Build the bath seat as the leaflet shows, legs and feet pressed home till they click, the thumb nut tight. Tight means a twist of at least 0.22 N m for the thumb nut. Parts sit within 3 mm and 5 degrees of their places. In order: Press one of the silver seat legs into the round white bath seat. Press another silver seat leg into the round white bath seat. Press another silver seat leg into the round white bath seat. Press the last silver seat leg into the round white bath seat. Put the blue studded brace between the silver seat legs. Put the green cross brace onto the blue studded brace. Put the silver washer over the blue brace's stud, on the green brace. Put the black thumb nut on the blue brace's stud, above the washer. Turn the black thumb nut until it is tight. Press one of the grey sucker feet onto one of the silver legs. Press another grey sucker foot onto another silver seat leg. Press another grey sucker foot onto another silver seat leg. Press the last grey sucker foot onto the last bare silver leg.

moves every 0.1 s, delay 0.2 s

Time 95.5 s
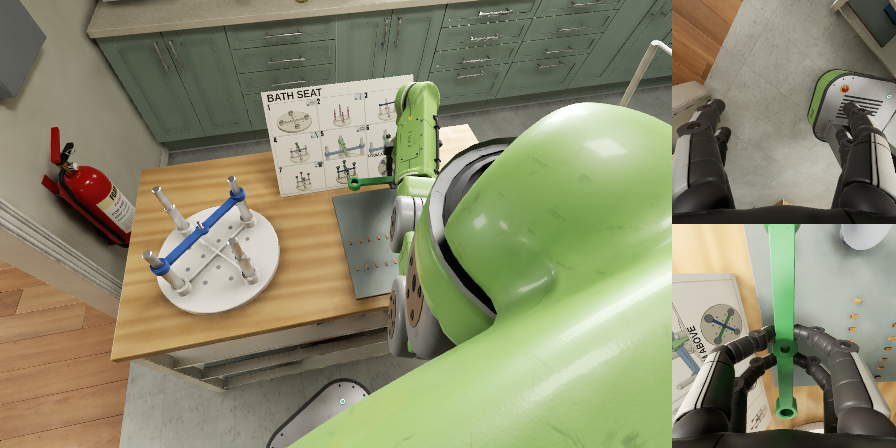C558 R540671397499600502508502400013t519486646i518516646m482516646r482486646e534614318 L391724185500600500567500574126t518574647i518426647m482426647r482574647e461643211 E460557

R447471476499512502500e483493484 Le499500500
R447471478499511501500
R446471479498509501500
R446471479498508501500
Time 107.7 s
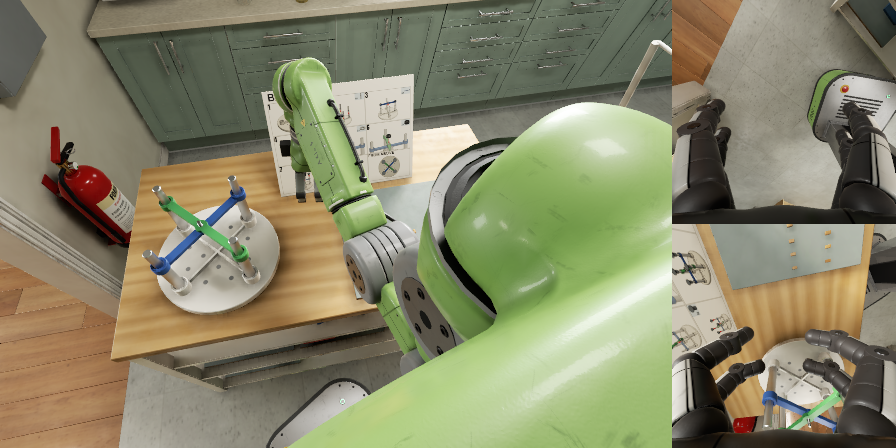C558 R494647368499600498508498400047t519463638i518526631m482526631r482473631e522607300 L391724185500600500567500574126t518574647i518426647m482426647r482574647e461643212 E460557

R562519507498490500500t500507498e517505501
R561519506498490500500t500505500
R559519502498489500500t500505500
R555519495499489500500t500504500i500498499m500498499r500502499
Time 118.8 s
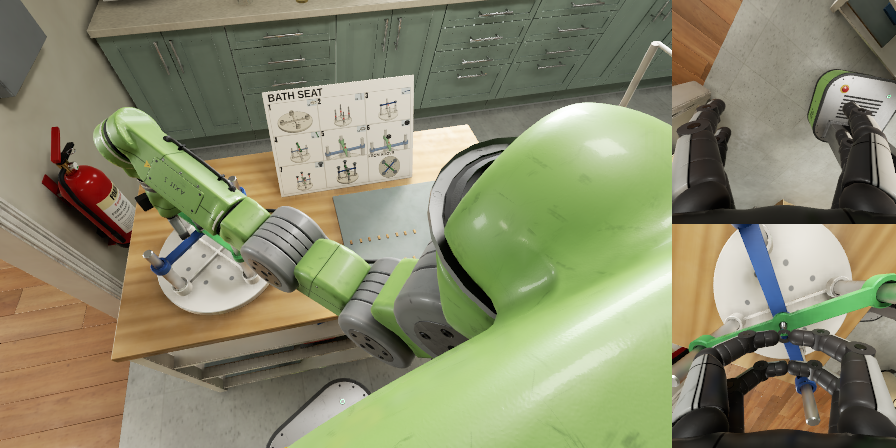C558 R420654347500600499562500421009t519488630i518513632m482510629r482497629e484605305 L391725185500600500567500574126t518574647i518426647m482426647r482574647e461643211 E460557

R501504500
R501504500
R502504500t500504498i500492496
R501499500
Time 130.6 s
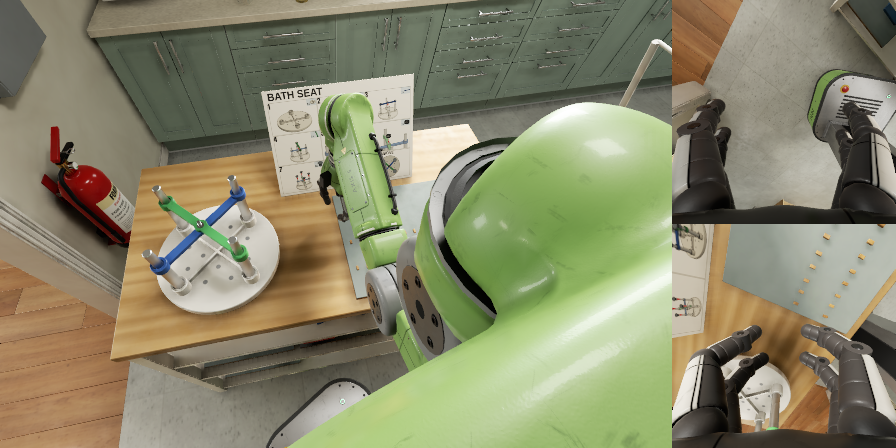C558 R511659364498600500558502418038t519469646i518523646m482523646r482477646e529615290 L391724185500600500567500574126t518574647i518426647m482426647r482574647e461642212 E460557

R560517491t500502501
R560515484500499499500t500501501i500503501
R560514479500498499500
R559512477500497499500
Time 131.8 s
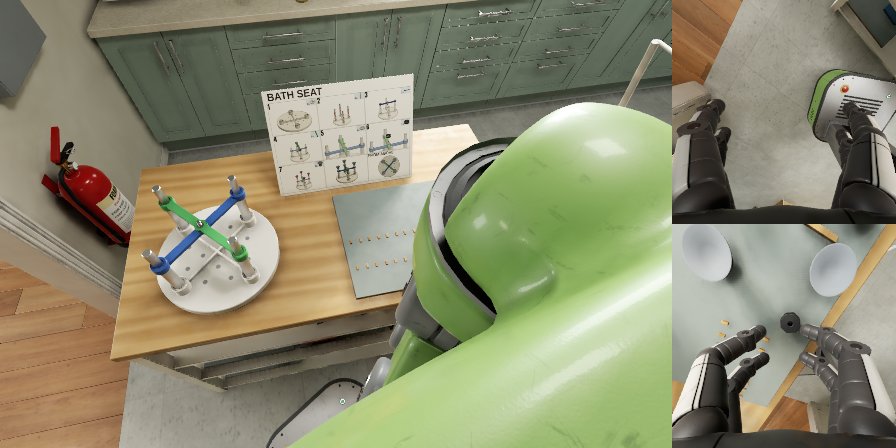C558 R574677347499600500562501422037t519473647i518526647m482526647r482474647e536620281 L391724185500600500567500574126t518574647i518426647m482426647r482574647e460642212 E460557

hold
hold
hold
hold
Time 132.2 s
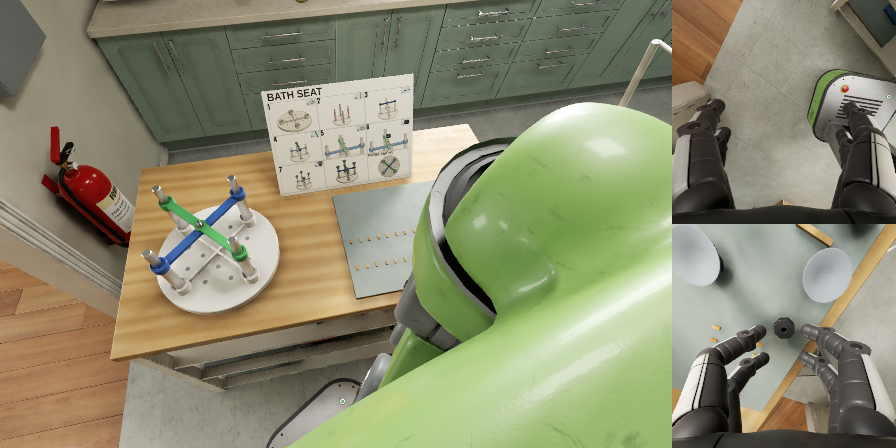C558 R575679347499600500562500422037t519473647i518526647m482526647r482474647e536620281 L391724185500600500567500574126t518574647i518426647m482426647r482574647e460642212 E460557

hold
R499500499
hold
R499500500
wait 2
R500504499
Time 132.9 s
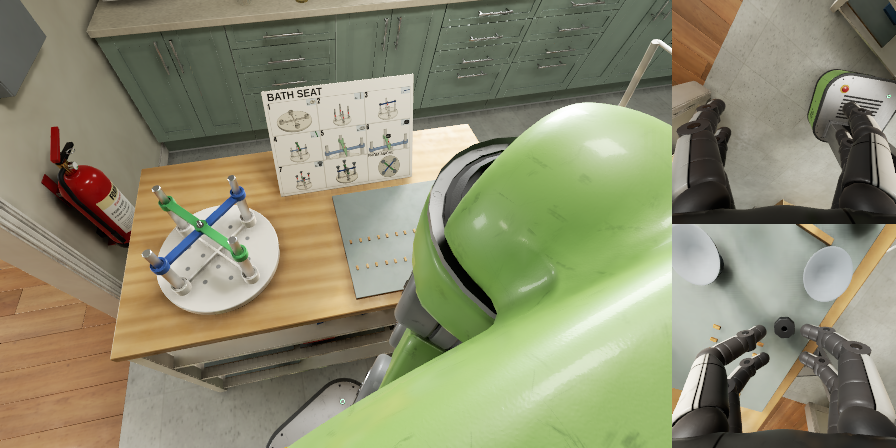C558 R575679347500600500562500422037t519473647i518526647m482526647r482474647e536620281 L391724185500600500567500574126t518574647i518426647m482426647r482574647e460642212 E460557

R500509499
R501517499
R500523499501500499500
R501525499
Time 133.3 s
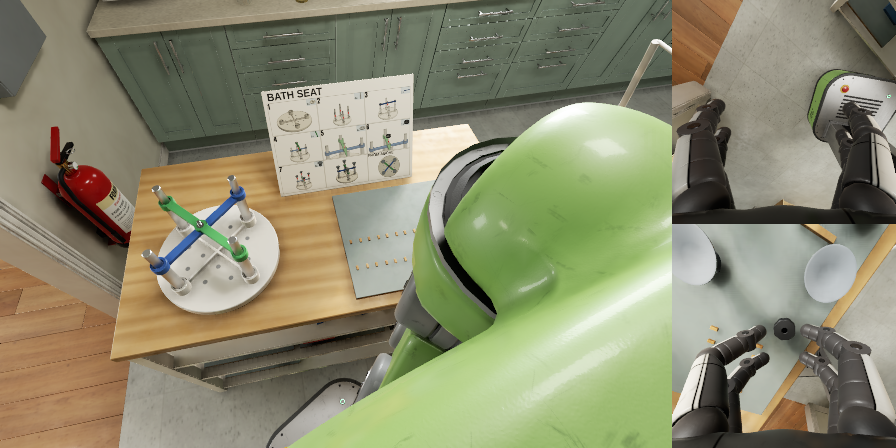C558 R575683347499600499562500422037t519473647i518526647m482526647r482474647e536622281 L391724185500600500567500574126t518574647i518426647m482426647r482574647e460642212 E460557

R500523499
R500518499
R500511500
hold
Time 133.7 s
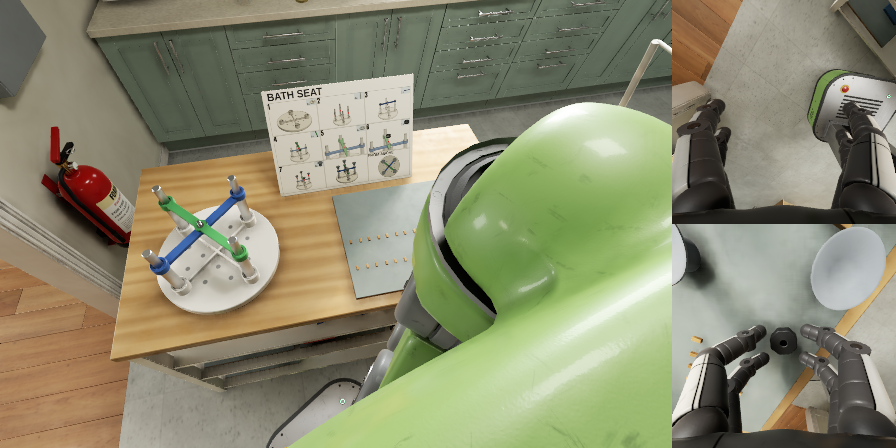C558 R575691347500600500562500422037t519473647i518526647m482526647r482474647e536625281 L391724185500600500567500574126t518574647i518426647m482426647r482574647e460642212 E460557

R500501499
hold
Rt500503500i500497500m500497500r500503500
Rt500509500i500491500m500492500r500509500
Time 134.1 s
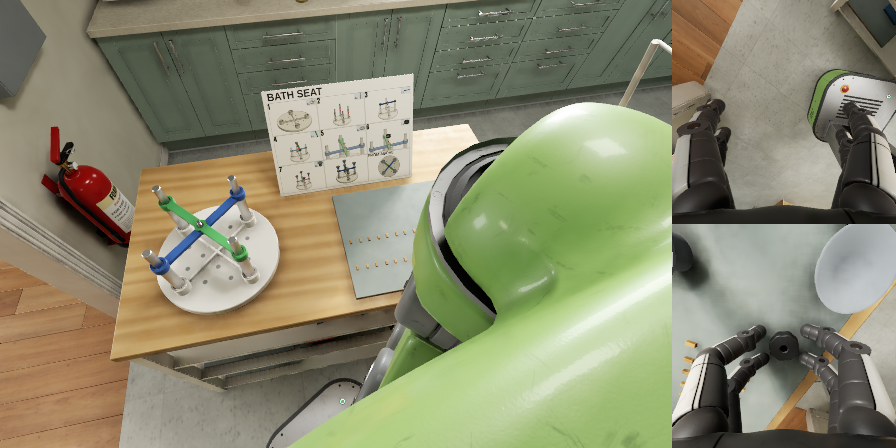C558 R575693347500600500562500422037t519473647i518526647m482526647r482474647e536626281 L391724185500600500567500574126t518574647i518426647m482426647r482574647e460642212 E460557

Rt500513500i500488500m500488500r500512500
Rt500504500i500497500m500497500r500503500
Rt500505498i500492498m500492498r500508498
Rt500503500i500497500m500498500r500503500
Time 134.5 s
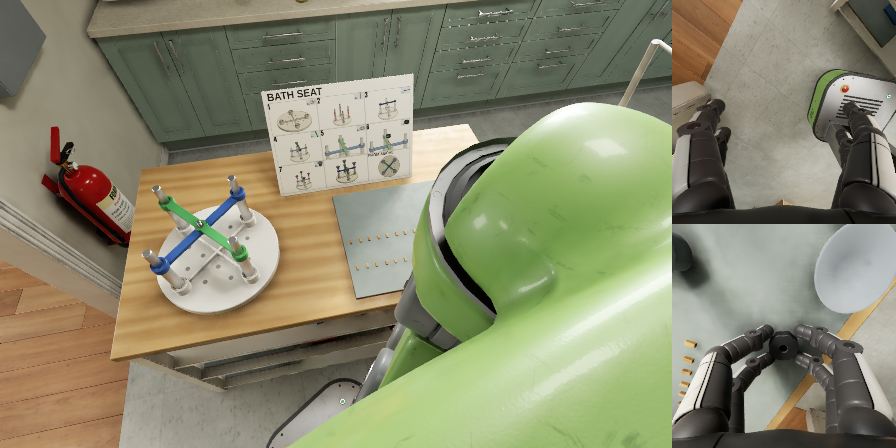C558 R575693347501600500562500422018t519483647i518518647m482518647r482482647e535626280 L391724185500600500567500574126t518574647i518426647m482426647r482574647e460642212 E460557

Rt500502499i500498499m500498499r500502499
Rt500504499i500495498m500495498r500505498
Rt500505498i500493497m500493497r500507497
Ri500493498m500493498
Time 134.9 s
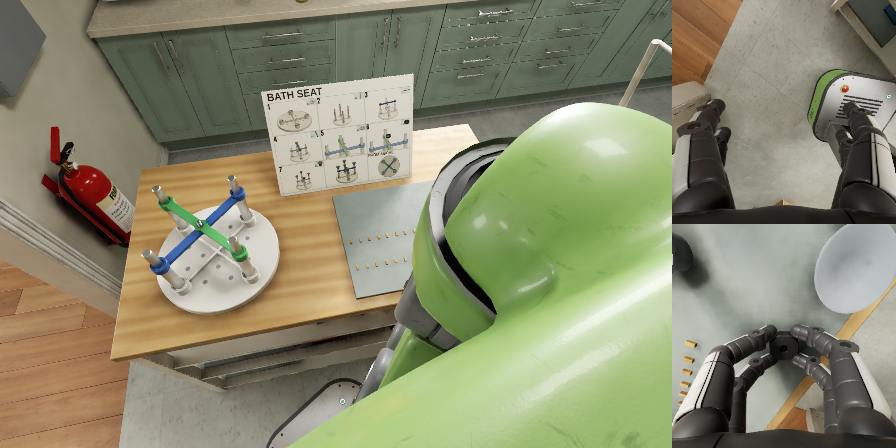C558 R575693347501600500562500422014t519485646i518515646m482516646r482485646e535626280 L391724185500600500567500574126t518574647i518426647m482426647r482574647e460642212 E460557

hold
hold
Rt500502499i500498499m500497499r500502499
hold
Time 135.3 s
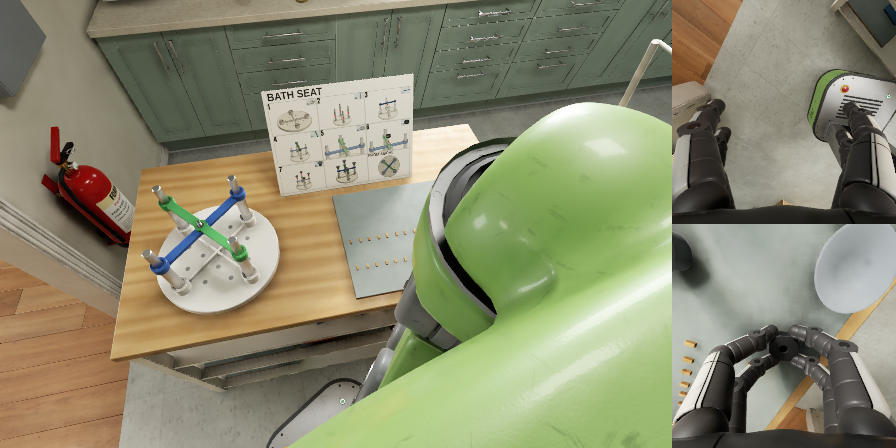C558 R575693347500600500562500422010t519487646i518513646m482514645r482487645e535626280 L391724185500600500567500574126t518574647i518426647m482426647r482574647e460642212 E460557

Re501507501
R500497500e500508501 Le500499500
R500492500
R500484500
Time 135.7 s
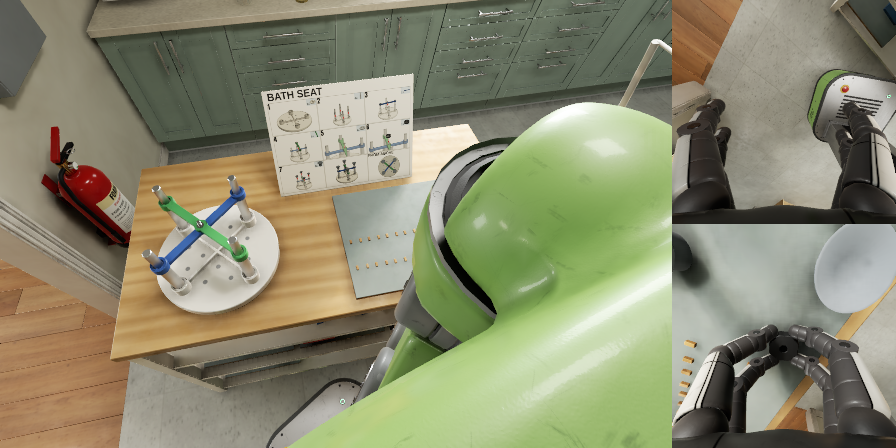C558 R575693347500600500562500422011t519486646i518513645m482514645r482487645e535626280 L391724185500600500567500574126t518574647i518426647m482426647r482574647e460642212 E460557

R498474500
R492467502500498500500
R482465505499494500500
R469470508499489500500t499503499i500497499m500496499r500503500
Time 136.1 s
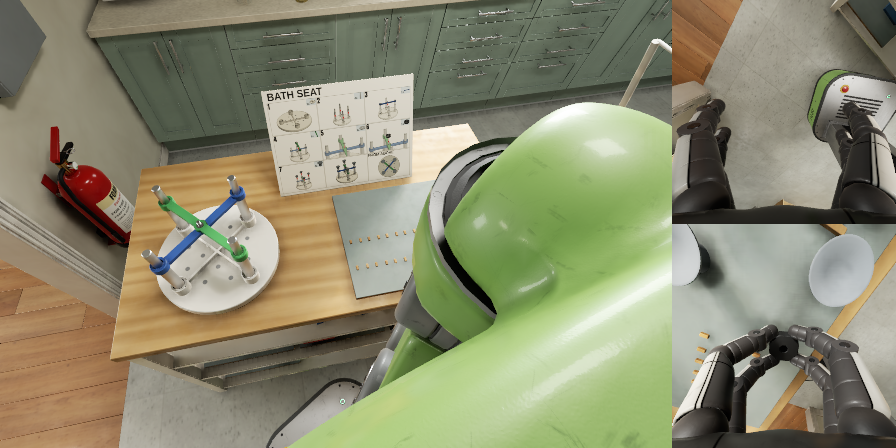C558 R574683347501600501563500422010t519486646i518513645m482514645r482487645e535625280 L391724185500600500567500574126t518574647i518426647m482426647r482574647e460642211 E460557

R456477512499485500500t499504499i500496499m500495499
R446483514499482499500m500495498r500504499
R442486515499481499500r500505498
R440487516499480500500i500495498
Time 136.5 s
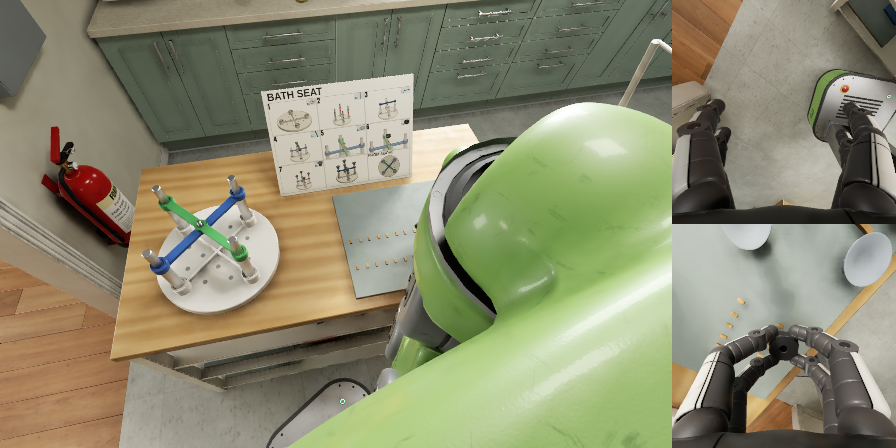C558 R557673352502600500577498436011t519487646i518513645m482513646r482487646e533621279 L391724185500600500567500574126t518574647i518426647m482426647r482574647e460642212 E460557

R440487516499480500500t500504498
R440486515500480500500
R440486514500481501500
R440485511500482501500
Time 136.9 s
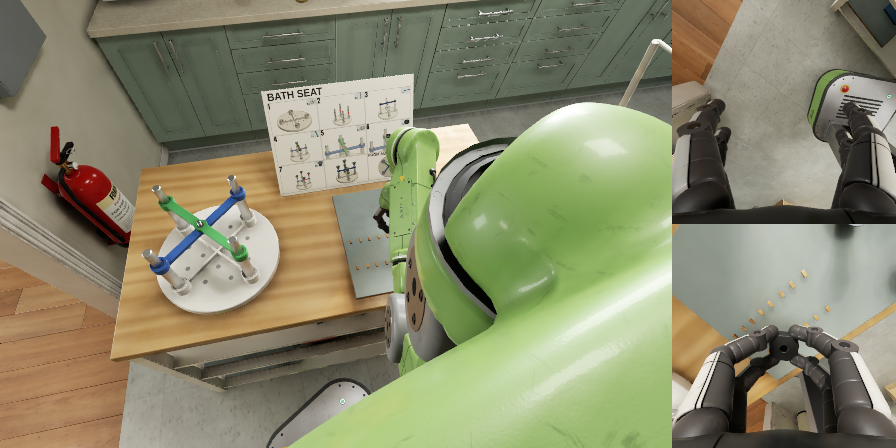C558 R532667358504600500592496460010t519487646i518513645m482513645r482487645e531619283 L391724185500600500567500574126t518574647i518426647m482426647r482574647e460642212 E460557

R441483507500485501500
R440480502500488502500
R441478497499491504500e486495515 Le500499500
R441478495499493504500
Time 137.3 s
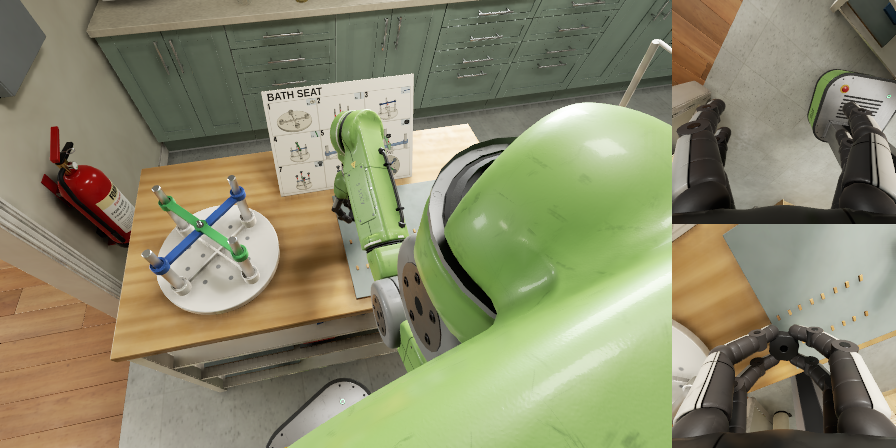C558 R511662361504600500598496479010t519487645i518513645m482513645r482487645e528616288 L391724185500600500567500574126t518574647i518426647m482426647r482574647e461642211 E460557

R441478494500493504500
R441477494500493504500
R442477494499493504500
R441478494499493503500
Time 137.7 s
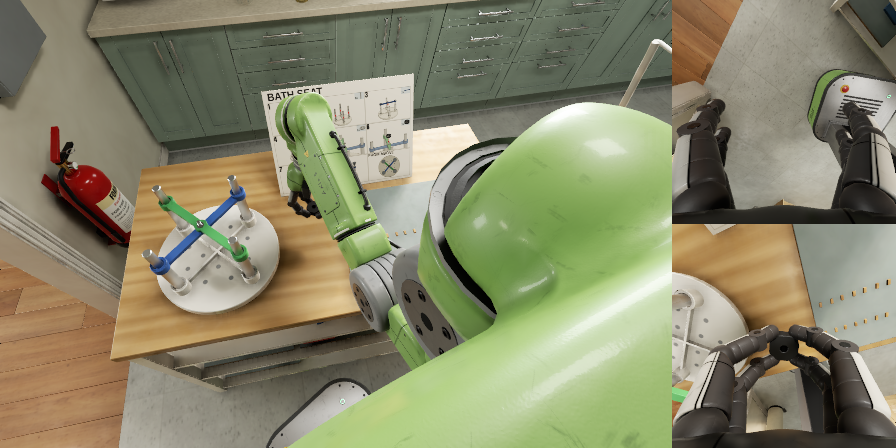C558 R486653359500600500600500490010t519487645i518513645m482513645r482487645e522613294 L391724185500600500567500574126t518574647i518426647m482426647r482574647e461642211 E460557

R441479493500493502500
R441480491500494501500
R441482490500494501500e467479512
R440483490501493501500e464478511 Le500501500
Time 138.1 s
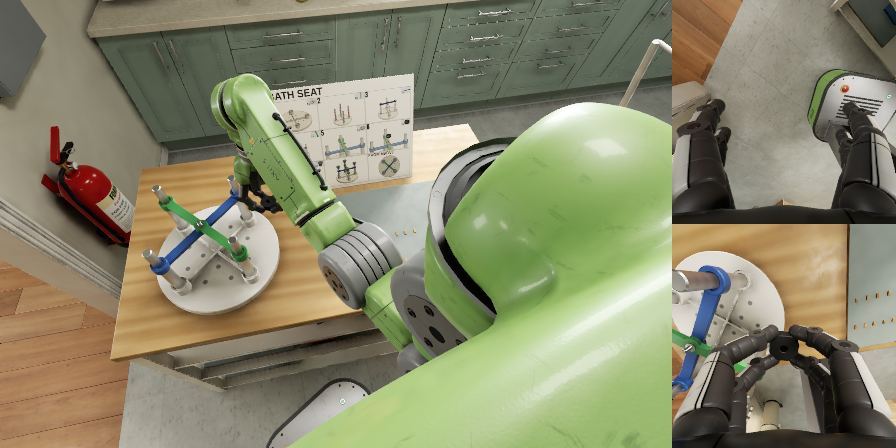C558 R461644356498600499600502500010t519487645i518513645m482513645r482487645e511607300 L391724185500600500567500574126t518574647i518426647m482426647r482574647e461641211 E460557

R440484490501493500500
R445489490501494500500
R454497492501495500500
R467509493
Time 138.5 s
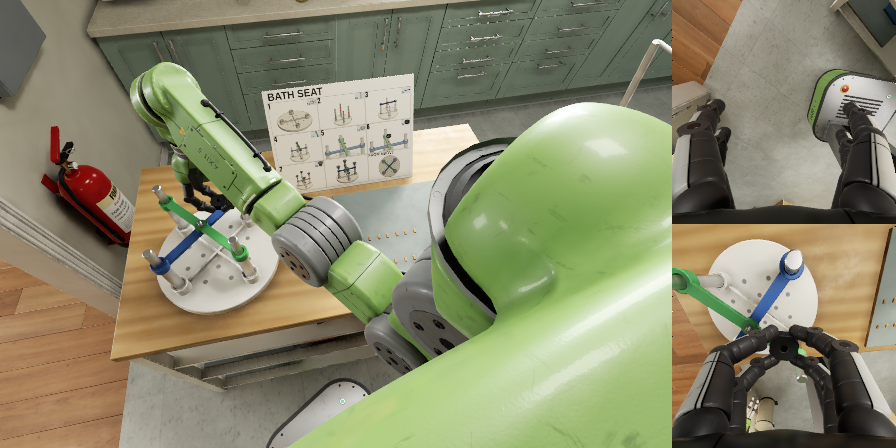C558 R436638352500600499600500510010t519487645i518513645m482513645r482487645e496598305 L391724185500600500567500574126t518574647i518426647m482426647r482574647e461642211 E460557

R481519496501498501500
R492521499
R499518500
R502511500
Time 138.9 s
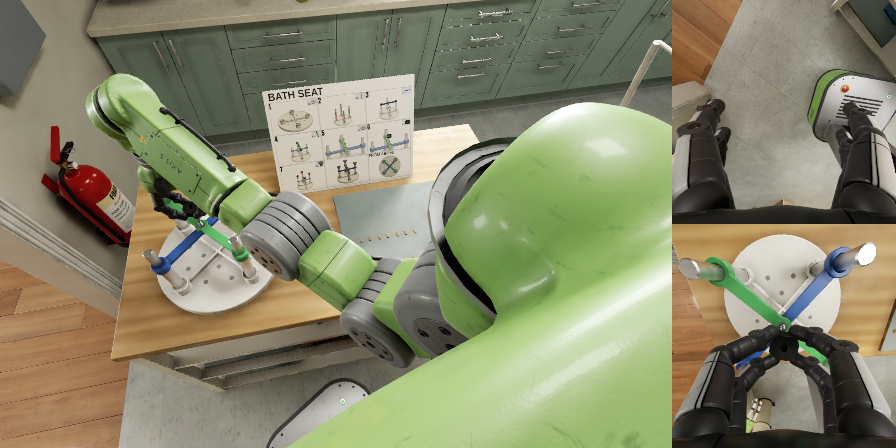C558 R424644350501600500599499514010t519487645i518513645m482513645r482487645e485599307 L391724185500600500567500574126t518574647i518426647m482426647r482574647e461642211 E460557

R502505500
hold
hold
hold
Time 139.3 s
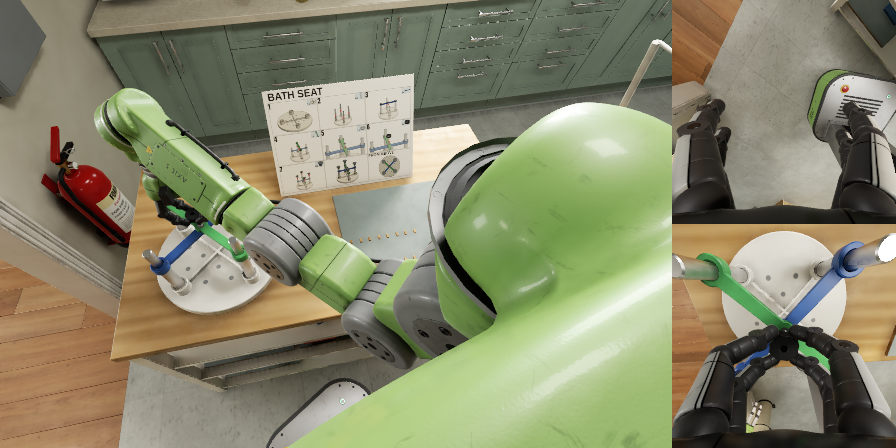C558 R424647350500600500599500514010t519487645i518513645m482513645r482487645e485601306 L391724185500600500567500574126t518574647i518426647m482426647r482574647e461642211 E460557

hold
hold
R503499500
hold
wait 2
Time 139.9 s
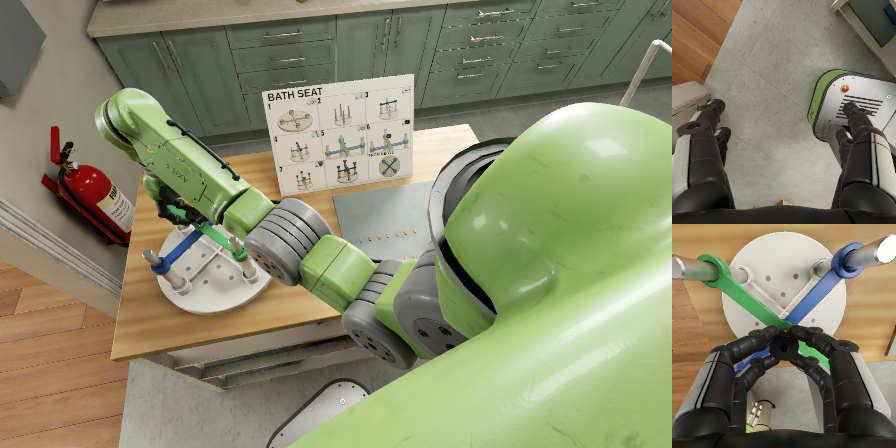C558 R424647350500600500599500514010t519487645i518513645m482513645r482487645e486601306 L391724185500600500567500574126t518574647i518426647m482426647r482574647e461642211 E460557

R501500499
R501502499
R501504499
R501505500
R501505499
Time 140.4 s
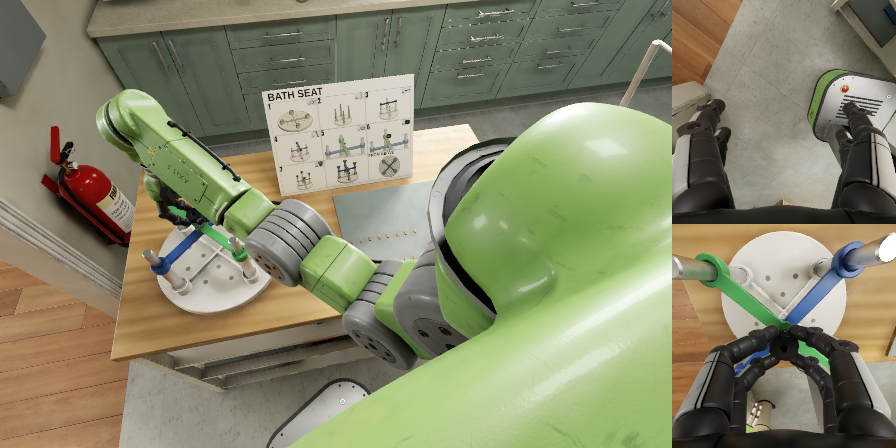C558 R424648350500600500599500514010t519487645i518513645m482513645r482487645e486601306 L391724185500600500567500574126t518574647i518426647m482426647r482574647e461642211 E460557

R501504499
R501503499
R501503500
R501504500
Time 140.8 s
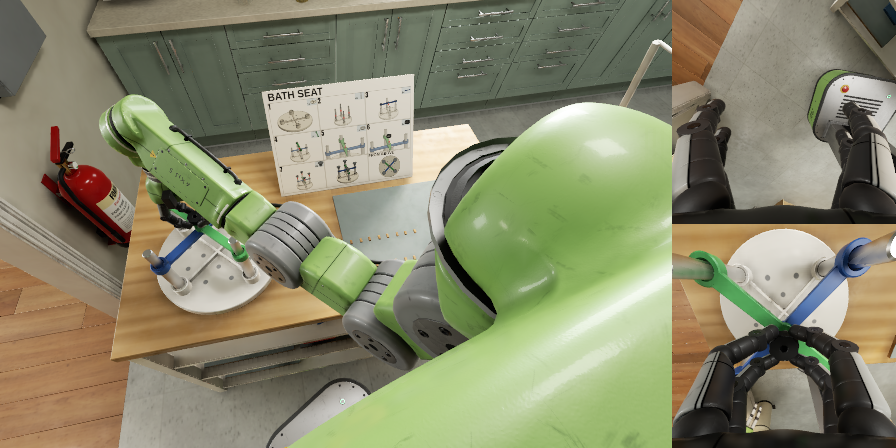C558 R424650350500600500599500514010t519487645i518513645m482513645r482487645e486603306 L391724185500600500567500574126t518574647i518426647m482426647r482574647e461642211 E460557

R502504500
R502504500t499503499i501497499m501496499r501503499
R502505500t499504499i501496499m501495499r501504499
R501503500t499502499i501498500m501497499r501502500
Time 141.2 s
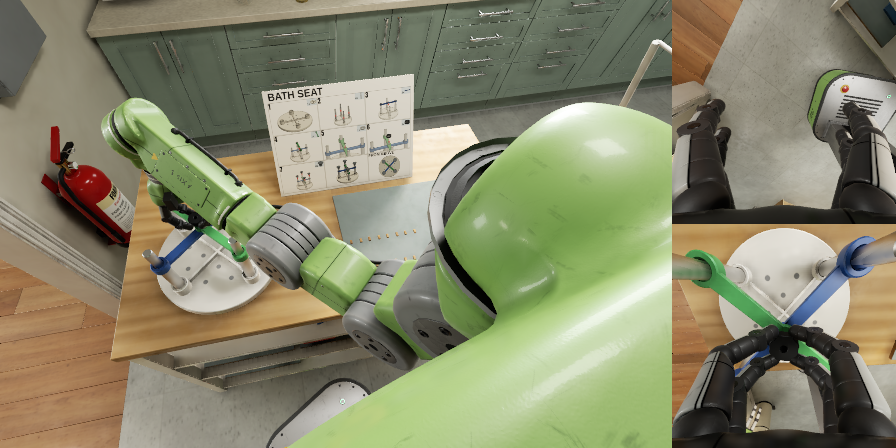C558 R424652350500600500599500514010t519487645i518513645m482513645r482487645e486604306 L391724185500600500567500574126t518574647i518426647m482426647r482574647e461642212 E460557

Ri501497500m501497499r501502500
Ri501497499m501497498r501502499
Ri501497499m501497499r501502499
hold
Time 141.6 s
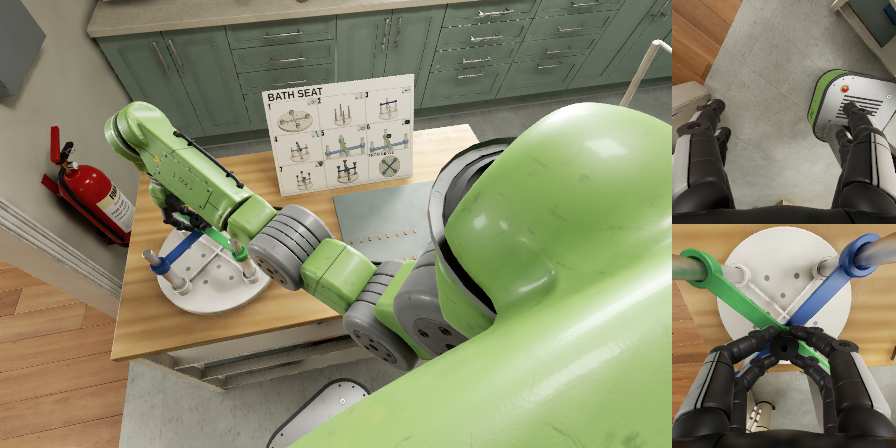C558 R424653350500600500599500514011t518487646i518514646m482514646r482486646e486604306 L391724185500600500567500574126t518574647i518426647m482426647r482574647e461642211 E460557

R501500499500510500500t500504498i501495498m501494498r501505498
R501500499500532500500t500505498i501494498m501493497r501506498
R501499500500550500500i501494498m501493497
R501499500500557500500i501493498m501492497r501505499
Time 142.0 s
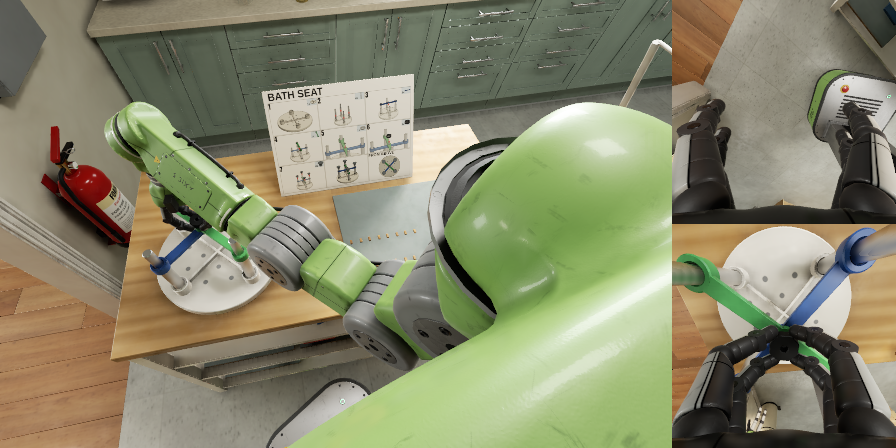C558 R424653350500600500600500504011t519487645i518513645m482514646r482487645e486605306 L391724185500600500567500574126t518574647i518426647m482426647r482574647e461642211 E460557

R501499499500558500500t499506498i501492497m501491497r501507498
R501499499500557500500t499507497i501491496m501490496r501508497
R501500500500558500500t499508497i501491497m501490496r501509497
R501500500500558500500t500508497i501491497m501490496r501509497
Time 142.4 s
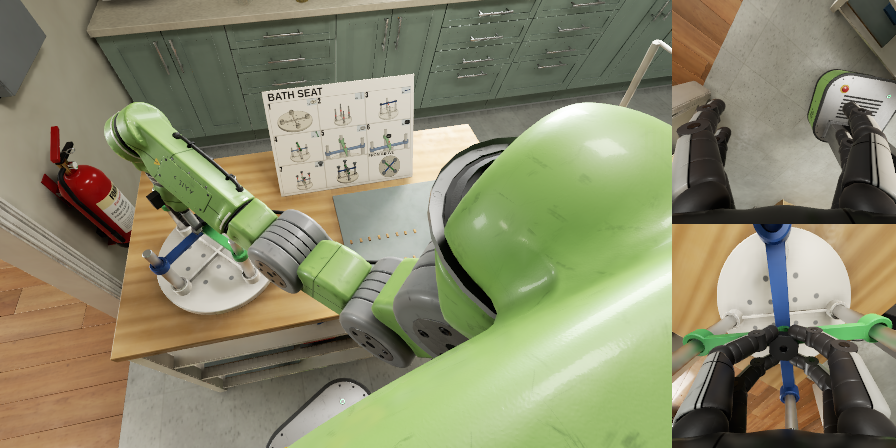C558 R424653350500600500572500430010t519487645i518513645m482513645r482487645e485608306 L391724185500600500567500574126t518574647i518426647m482426647r482574647e461642211 E460557

R502499500500558500500i501491497m501490496r501508497
R501499499500557500500
R501499500500557500500
R501499500499557500500
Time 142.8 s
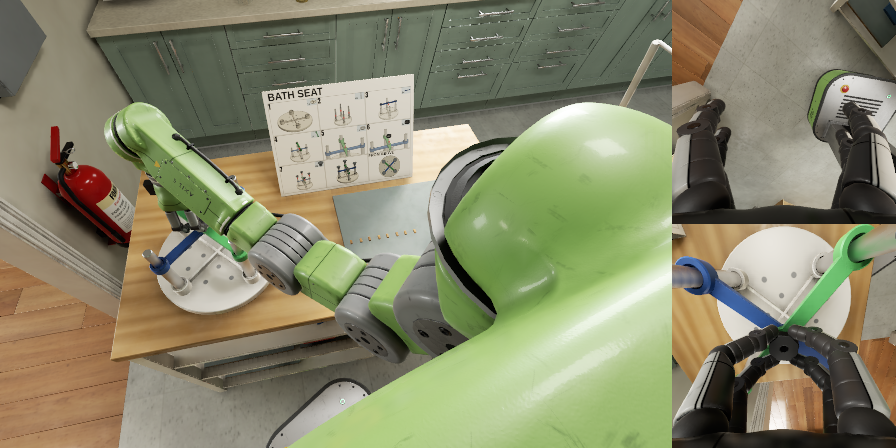C558 R424653350500600500497500400009t519487645i518513645m482513645r482488645e485612307 L391724185500600500567500574126t518574647i518426647m482426647r482574647e461642211 E460557

R502499500499558500500
R502499499500558500500e500502501
R501499499500558500500
R501499499500558500500e499501500
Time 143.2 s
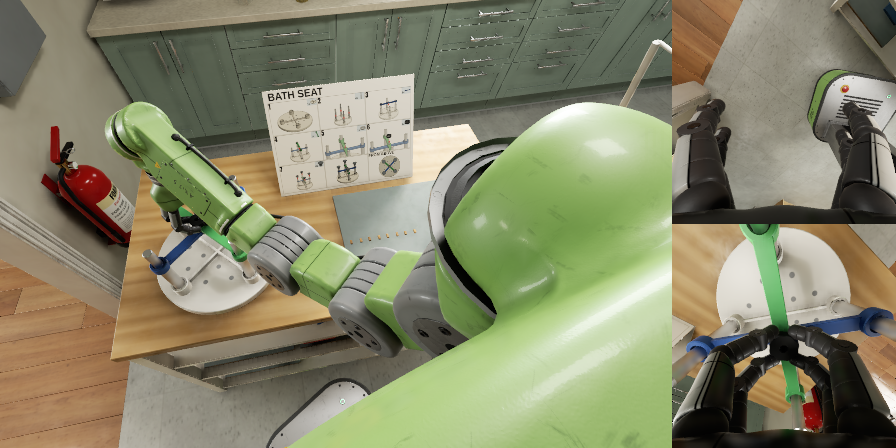C558 R424653350500600499424500435009t519487645i518513646m482513645r482488645e484614308 L391724185500600500567500574126t518574647i518426647m482426647r482574647e461642211 E460557

R502499500500558500500e499500500
R502499500500557500500e500498500 Le501504500
R501499500500557500500
R501499499500558500500e499501500
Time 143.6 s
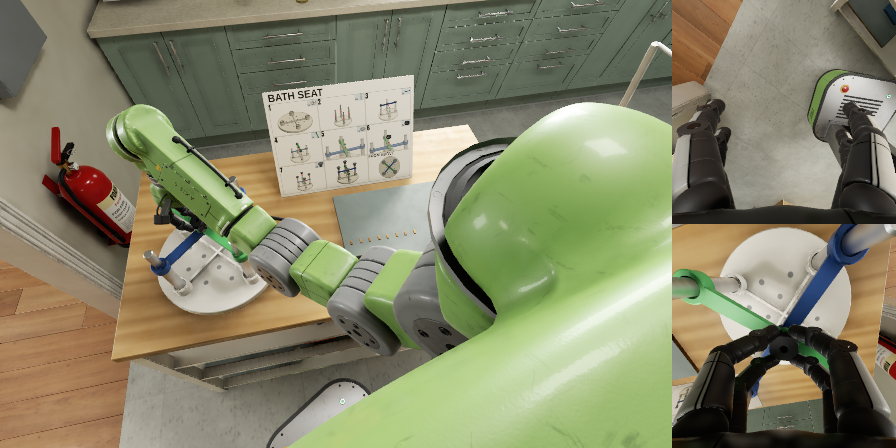C558 R424654350500600500401500512009t519487645i518513645m482513645r482488645e484616308 L391725185500600500567500574126t518574647i518426647m482426647r482574647e461642211 E460557

R501499499500558500500
R502499499500558500500
R502499500500547500500
R501499500500526501500
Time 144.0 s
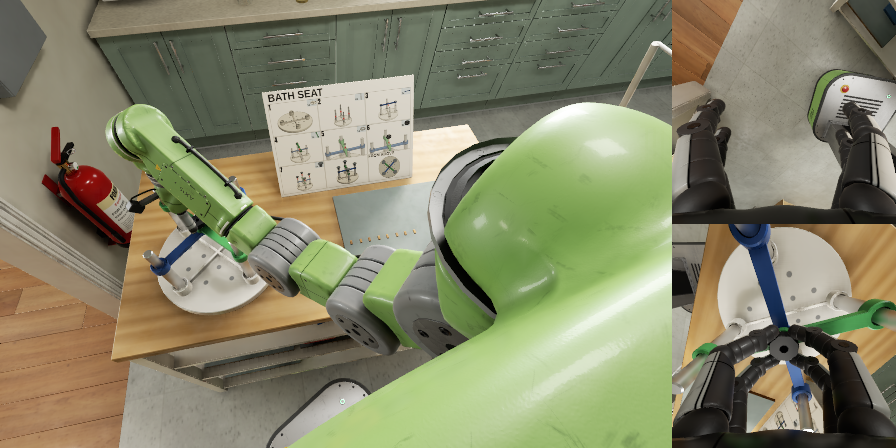C558 R424654350500600500451500587009t519487645i518513645m482513645r482488645e483616308 L391725185500600500567500574126t518574647i518426647m482426647r482574647e461642211 E460557

hold
hold
Rt499504499i501495498m501494498r501504499
R502499499500500500500t499502499i501497499m501497499r501502499
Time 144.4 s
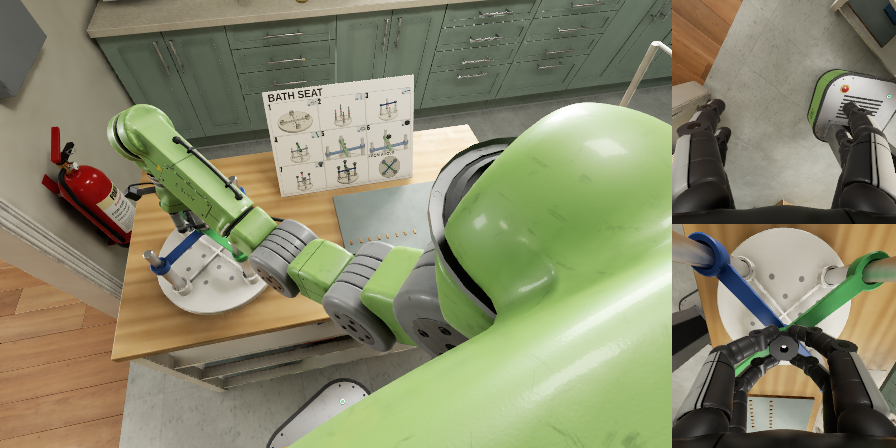C558 R424654350499600500472500596009t519487645i518513646m482513645r482488645e483617308 L391725185500600500567500574126t518574647i518426647m482426647r482574647e461642211 E460557

Rt500501500i500499500m500499500r500501500
Rt500500499i500501500m500501500r500499500
Rt500499500i500501500m500501500r500499500
Rt500498500i500502500m500502500r500498500
Rt500497500i500503500m500502500r500497500
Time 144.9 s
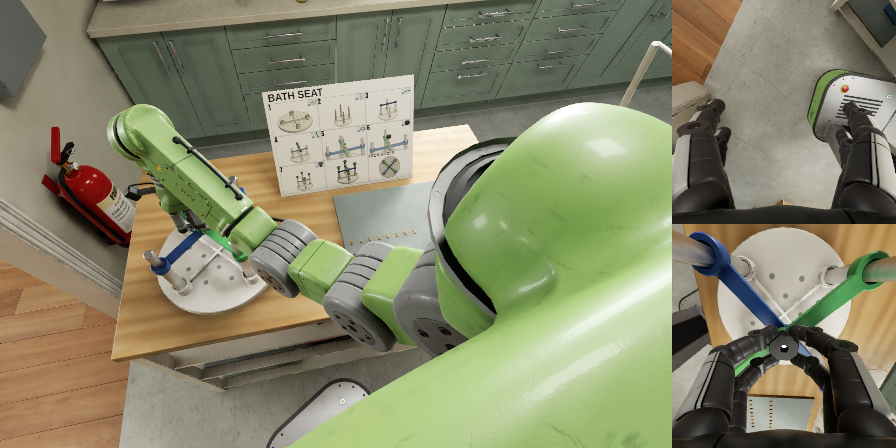C558 R424654350500600500472500596013t519486646i518514646m482515646r482486646e483617308 L391725185500600500567500574126t518574647i518426647m482426647r482574647e461642211 E460557

Rt500493500i500508500m500507500r500492500
Ri500509500m500509500r500492500
Rt500495501i500506501m500506501r500494501
hold
R501499500500490500500
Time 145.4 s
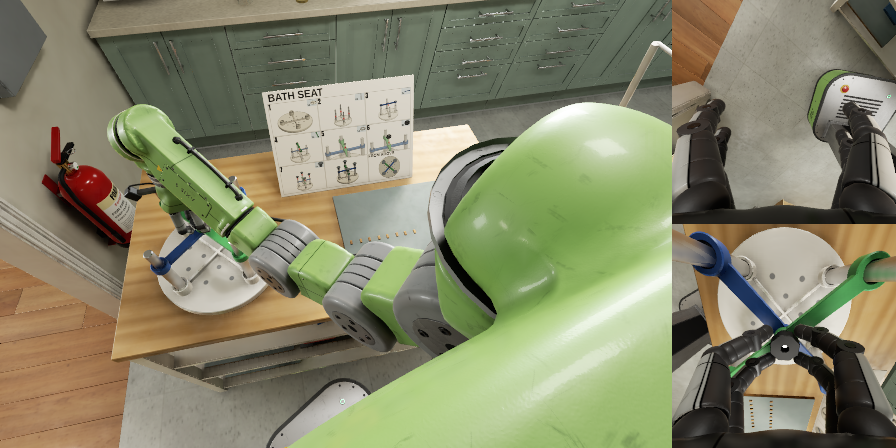C558 R424654350500600500472500596025t519480646i518521646m482521646r482480646e483617308 L391725185500600500567500574126t518574647i518426647m482426647r482574647e461642211 E460557

R501499500500468500500e501492499 Le500501500
R501499500500450500500
R501499499500443500500
R502499499501443500500
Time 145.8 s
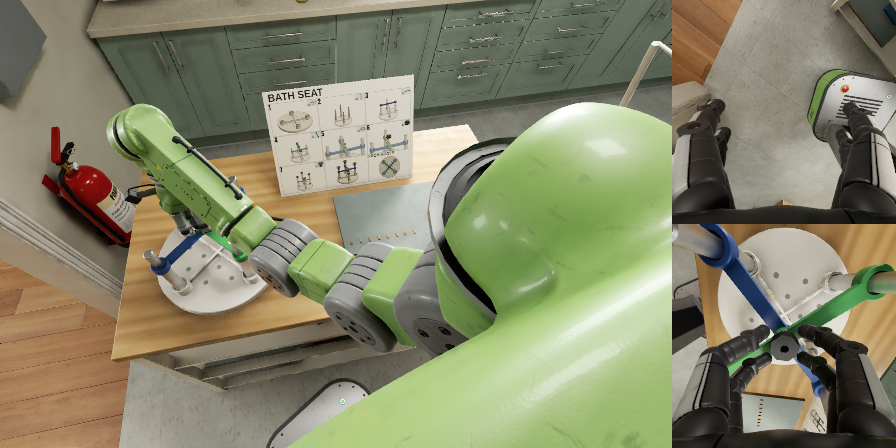C558 R424654350500600500454500589030t519477647i518524647m482524647r482477647e484616308 L391725185500600500567500574126t518574647i518426647m482426647r482574647e461643211 E460557

R502499500500443501500
R502499500500443501500
R501499500500443500500
R501500499500443500500
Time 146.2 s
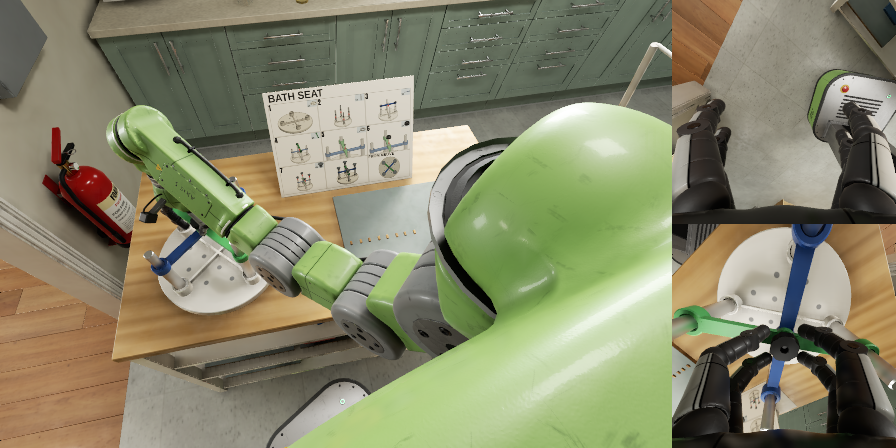C558 R424654350500600500404500527030t519477647i518523647m482523647r482477647e484614307 L391725185500600500567500574126t518574647i518426647m482426647r482574647e461643211 E460557

R501499500500443500500
R502499500500443500500
R501499500501443500500
R501499499500442501500
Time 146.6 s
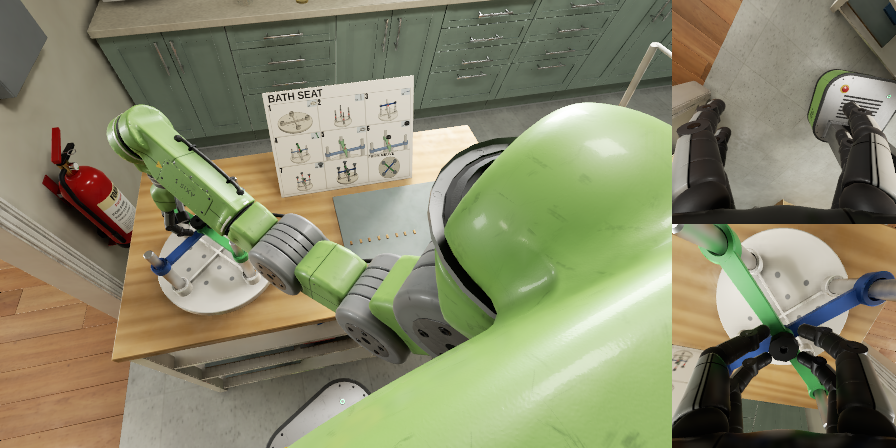C558 R424654350500600499415500447030t519477647i518523647m482523647r482477647e485611307 L391725185500600500567500574126t518574647i518426647m482426647r482574647e461643211 E460557

R502500499500442500500e502488499 Le500501500
R502499500500443500500
R501499500500443501500
R501499500500443501500
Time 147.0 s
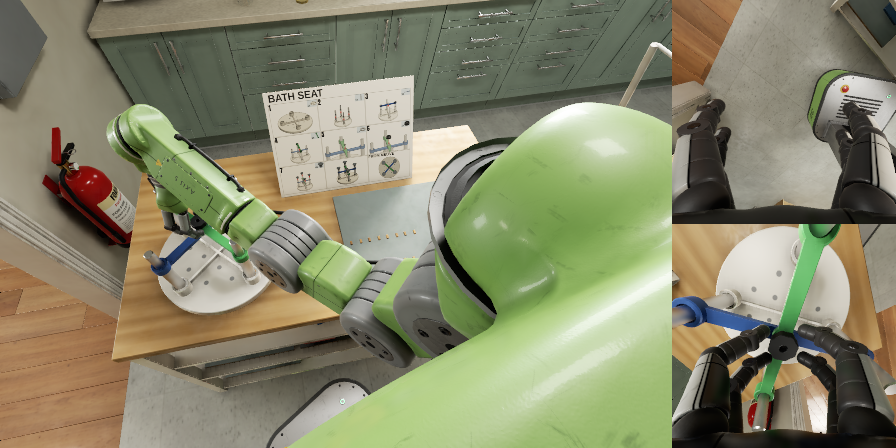C558 R424654350500600500482500402030t519477647i518523647m482523647r482477647e486607306 L391725185500600500567500574126t518574647i518426647m482426647r482574647e461643211 E460557

R502500500501443500500
R501499499501443500500
R501499499500443500500
R501499500500442500500
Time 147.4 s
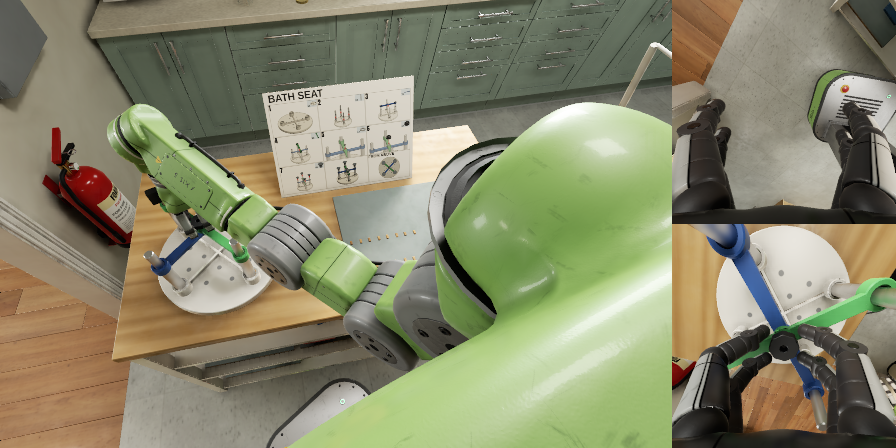C558 R424654350500600500567500426030t519477647i518523647m482523647r482477647e486603306 L391725185500600500567500574126t518574647i518426647m482426647r482574647e461644211 E460557

R502499500500442501500
R502499499500443501500
R502499499500443500500
R501499500500443500500t500505500i500494500m500494500r500505500
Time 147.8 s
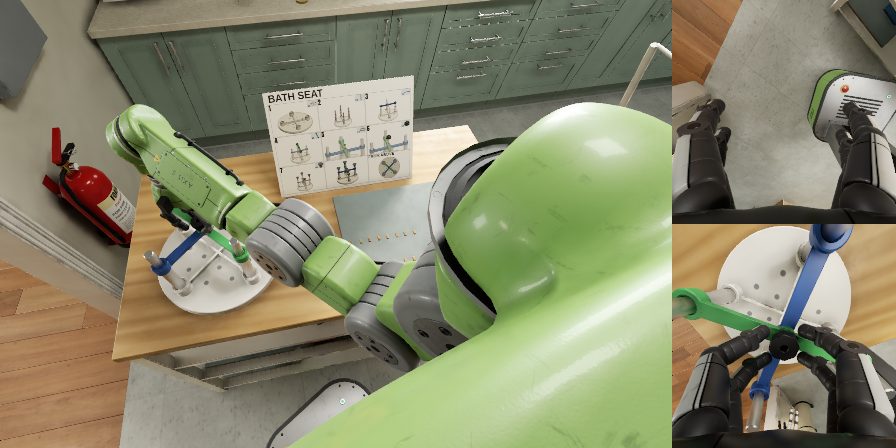C558 R424654350500600500599500490030t519477647i518523647m482523647r482477647e487600306 L391725185500600500567500574126t518574647i518426647m482426647r482574647e461644211 E460557

R501499500500443500500t500510500i500489500m500489500r500511500e499499501
R501500500500453501500t500504499i500495499m500495499r500505499 Le500500500
R501500500500474501500t500501500i500498500m500498500r500501500e500503500
R501498500t500503500i500499500m500497500r500503500
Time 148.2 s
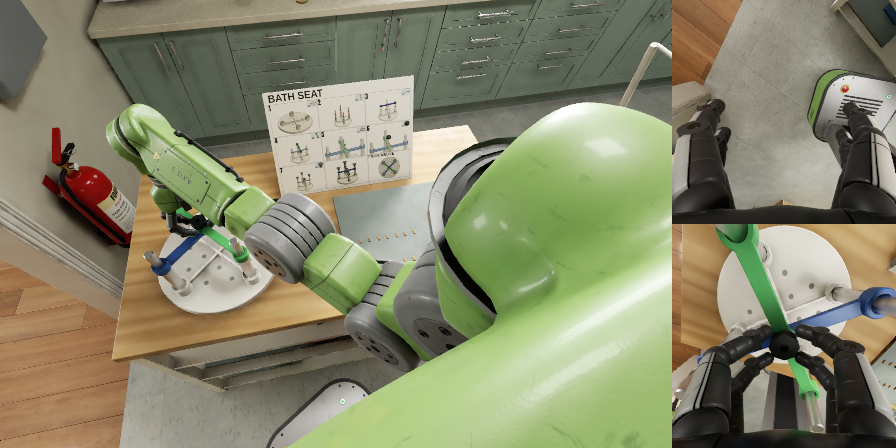C558 R424654350500600500575500566021t519482647i518519647m482519647r482481647e487597306 L391725185500600500567500574126t518574647i518426647m482426647r482574647e461644212 E460557

Rt500504499i500494498m500494498r500506498
Rt500507497i500489496m500489496r500511496
Rt500507497i500488496m500489496r500511496
Ri500489496
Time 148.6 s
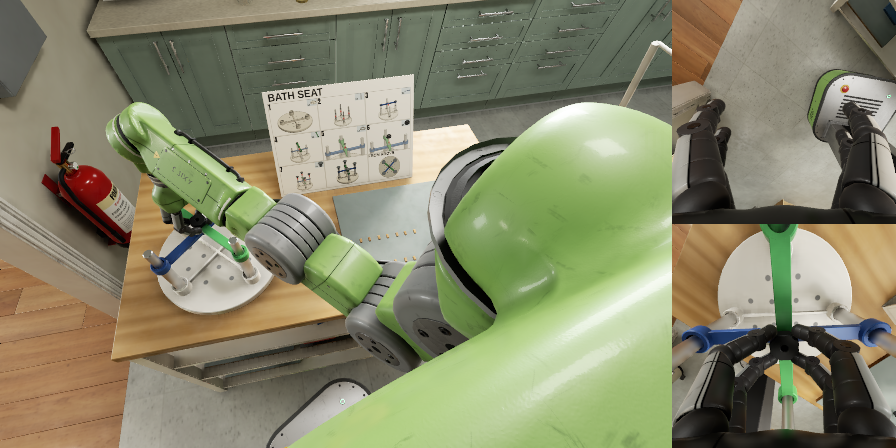C558 R424653350499600500558500581014t519486646i518516647m482515647r482485646e487597305 L391725185500600500567500574126t518574647i518426647m482426647r482574647e461643212 E460557

hold
R502500499500503500500r500510496
R501500500500520500500t499506498i500489496m500491496
R501500500500541500500
R501499500500554500500t499507497m500490496r500510496
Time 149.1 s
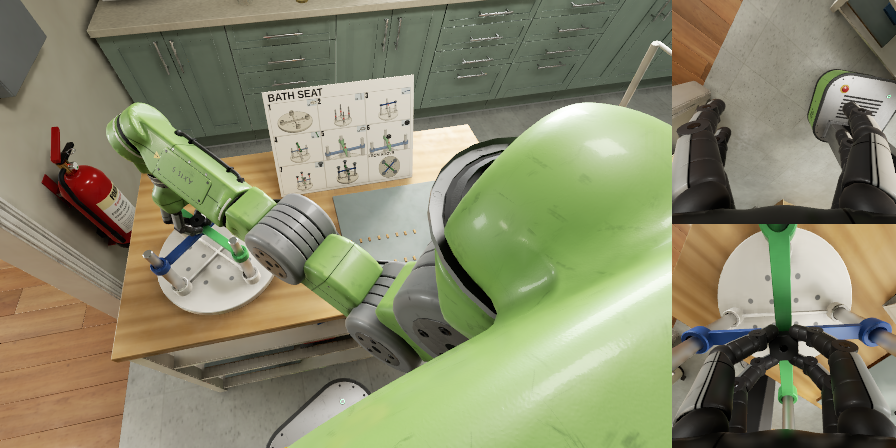C558 R424654350500600500560500580011t519487646i518514646m482512646r482487646e487597305 L391725185500600500567500574126t518574647i518426647m482426647r482574647e461644211 E460557

R502499499500556500500
R501499499500556500500
R501500499500557500500
R501499500500557500500
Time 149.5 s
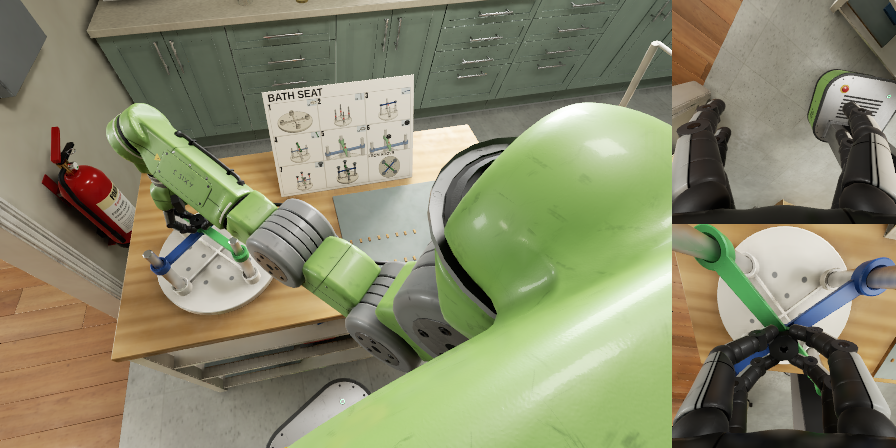C558 R424654350499600500597500525010t518487646i518513646m482512646r482487646e487601306 L391725185500600500567500574126t518574647i518426647m482426647r482574647e461643212 E460557

R502499500499556500500
R501499500499556500500
R501499500500557500500
R501499499500556500500
